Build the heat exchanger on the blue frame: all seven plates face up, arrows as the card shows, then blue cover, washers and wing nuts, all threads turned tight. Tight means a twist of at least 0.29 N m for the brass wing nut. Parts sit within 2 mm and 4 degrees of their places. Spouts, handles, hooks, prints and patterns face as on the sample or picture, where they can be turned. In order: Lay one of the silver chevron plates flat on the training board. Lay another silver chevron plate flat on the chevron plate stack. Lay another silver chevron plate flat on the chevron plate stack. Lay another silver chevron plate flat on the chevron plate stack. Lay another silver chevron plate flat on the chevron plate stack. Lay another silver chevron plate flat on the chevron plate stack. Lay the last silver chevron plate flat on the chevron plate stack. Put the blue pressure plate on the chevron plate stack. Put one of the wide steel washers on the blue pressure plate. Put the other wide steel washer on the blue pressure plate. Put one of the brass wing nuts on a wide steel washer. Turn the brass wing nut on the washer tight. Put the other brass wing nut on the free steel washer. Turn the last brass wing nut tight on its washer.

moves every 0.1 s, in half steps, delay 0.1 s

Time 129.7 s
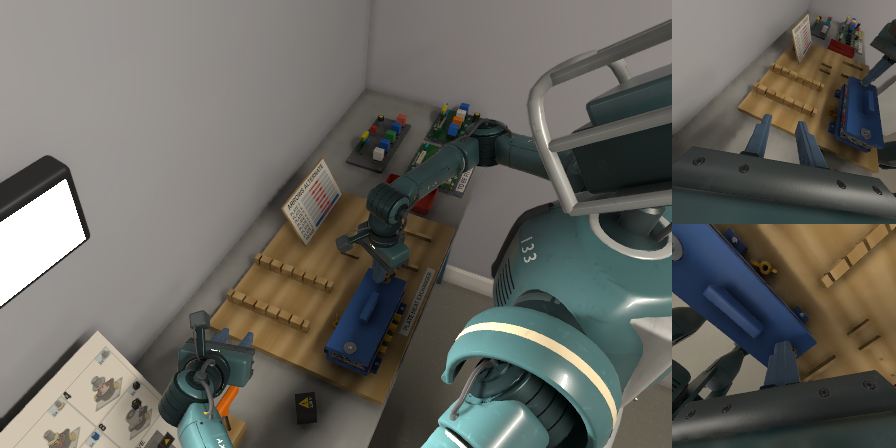C545 R532708419500600500441500581000e589655468 L466696376516556581598500481034e499652270

R506500539500464500500
R524500532500464500500
R535500523500464500500
R538500508500466500500
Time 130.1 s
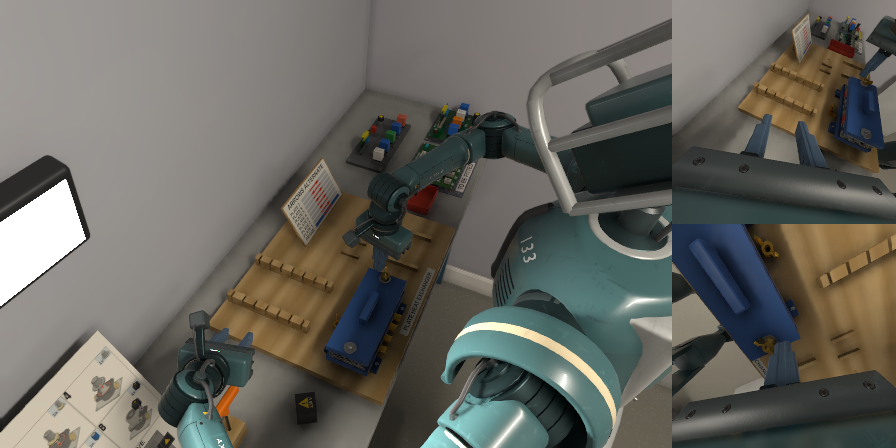C545 R534708427500600500422500563000e594652472 L465696376516556581598500481034e499652270

R538500493500466500500
R534502478500464500500
R523502468500464500500
R508500462502466499500
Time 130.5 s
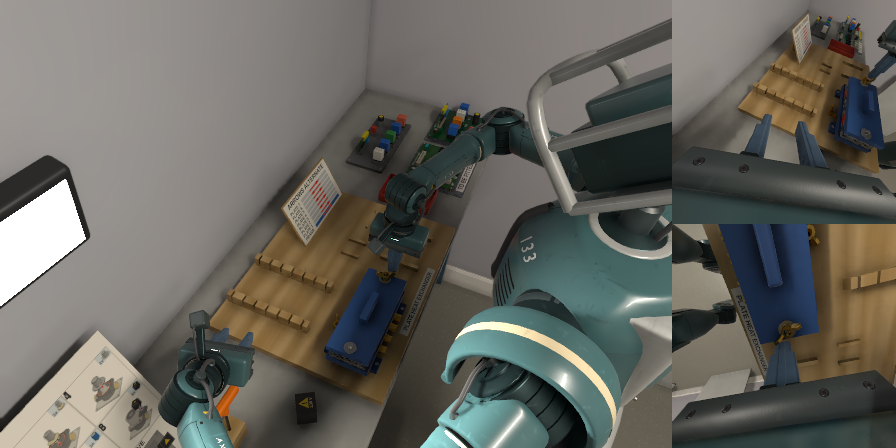C545 R542708425500600500408500540000e599652474 L466696376516556581598500481034e499652270

R493500459502466499500
R478500464499464498500
R467500475497464500500
R461500493498466501500
